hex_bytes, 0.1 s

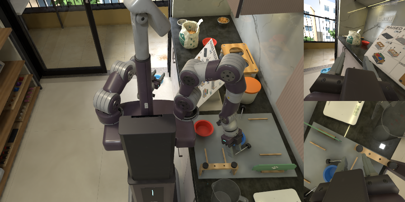R 368 1086 568, 26 91 -32, -79 1 -61, 46. L 7 1135 1192, 47 0 88, 88 1 -47, 56. Base. Camera 1260, -3 77 64, 100 4 0

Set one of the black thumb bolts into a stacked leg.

82984A8377DE81184881B800800800800800800669800800800
